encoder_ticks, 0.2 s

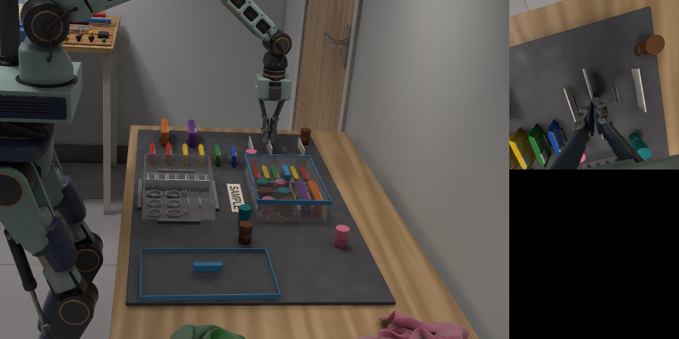R joints -14 61 0 70 -1 48 104, 630 150 61, 1 0 -100, 100 1 1, 2. Torso joints 407. Base. Camera 298 -1783 822, 14 90 -41, 99 -12 8
1890,2742,2053,2848,2037,2599,3236,2,407,0,0,2048

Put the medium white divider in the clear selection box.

1890,2689,2051,2864,2041,2637,3231,0,407,0,0,2048
